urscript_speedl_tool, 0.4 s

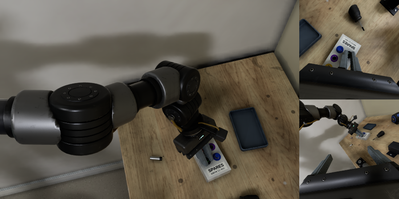R -34 637 -48, 8 30 95, 92 35 -19, 110. L 91 808 268, 31 88 -35, -74 0 -67, 10. Camera 855, -7 87 50, 100 8 0

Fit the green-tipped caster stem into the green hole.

speedl(in_tool([0.000, 0.000, 0.000, 0.00, 0.00, 0.00]), a=5) # right
rq_move(0) # right
speedl(in_tool([0.032, -0.001, -0.058, 0.00, 0.00, 0.00]), a=5) # left
rq_move(255) # left
